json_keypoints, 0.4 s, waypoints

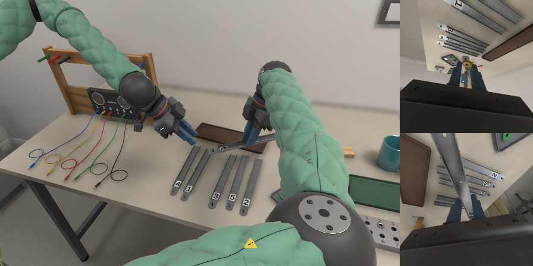R 845 105 147, -32 9 -94, -25 -97 0, 23. L 685 160 193, 53 -25 -81, 56 82 11, 21. Camera 445 -411 679, 33 72 -61, 88 -47 -8
{"right": {"points": [883.5, 95.0, 259.8, 850.2, 126.2, 146.7, 839.1, 84.2, 146.7]}, "left": {"points": [620.7, 189.9, 290.4, 696.2, 176.8, 195.8, 673.4, 142.9, 191.2]}}

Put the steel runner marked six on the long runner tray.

{"right": {"points": [883.4, 95.0, 260.1, 847.0, 114.9, 147.1, 841.9, 95.5, 147.1]}, "left": {"points": [647.1, 179.2, 281.6, 713.4, 164.7, 181.0, 696.3, 132.8, 180.8]}}
